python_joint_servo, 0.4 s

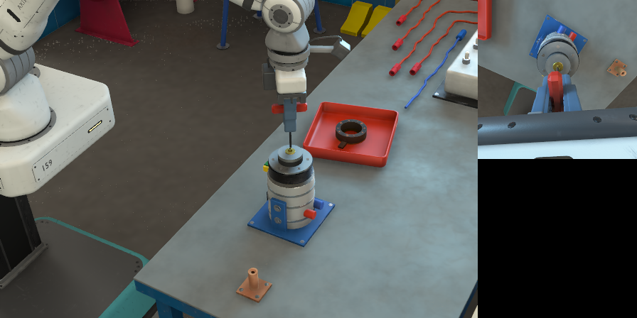R joints -9 36 76 0 68 157, 674 99 226, -1 -1 -100, 54 -84 0, 13. Torso joints 376. Camera 1184 -835 971, -44 66 -61, 86 51 -6
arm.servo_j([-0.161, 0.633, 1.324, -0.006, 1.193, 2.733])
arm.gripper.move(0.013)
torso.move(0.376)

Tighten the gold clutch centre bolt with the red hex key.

arm.servo_j([-0.157, 0.627, 1.328, -0.004, 1.189, 1.790])
arm.gripper.move(0.000)
